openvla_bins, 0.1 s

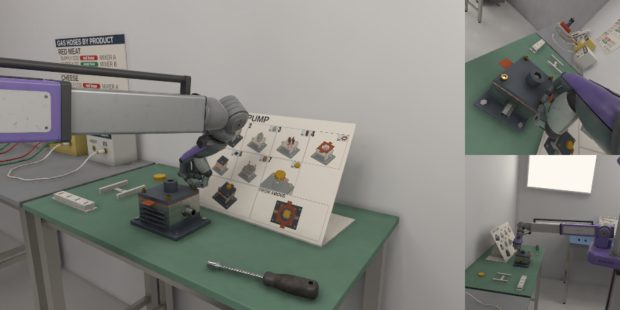R -99 86 959, 1 97 25, -80 -14 58, 0, tips 17 37 104, 20 56 103, 6 37 87, -9 32 78, -18 32 70. Base. Camera 1235, -1 -97 -25

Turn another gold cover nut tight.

128 128 127 128 166 138 0 128 129 128 128 128 127 128 127 128 128 128 127 128 128 128 128 128 128
